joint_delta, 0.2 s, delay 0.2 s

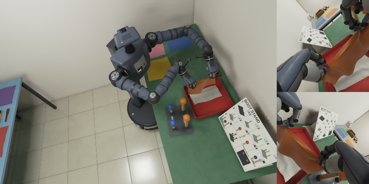R joints 86 0 -85 93 41 -105 95, 532 89 223, 13 -6 -99, 97 -19 14, 0, tips 18 48 121, 23 61 125, 7 54 124, -10 43 56, -22 42 51. L joints 69 58 -63 97 82 -55 -6, 608 249 211, 13 -6 -99, -77 63 -14, 0, tips 18 -47 121, 25 -59 126, 7 -57 124, -10 -43 56, -22 -42 51. Torso joints 697. Base. Camera 883 -613 1489, -46 29 -84, 77 60 -21

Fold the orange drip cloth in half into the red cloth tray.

R500501500502500503497500t500518491i498488496m499489494r500500500l500500500 L499501501500501501498500t500482491i496516493m499510495r500500500l501500500
